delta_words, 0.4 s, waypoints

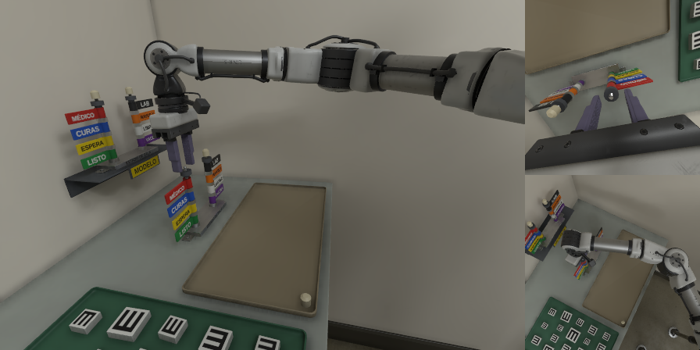R -197 194 567, 0 100 0, -29 0 -96, 42. Camera 381, -2 38 92, 100 5 0

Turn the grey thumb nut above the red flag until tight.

R right 1 down 18 away 2 ccw 2 close 40
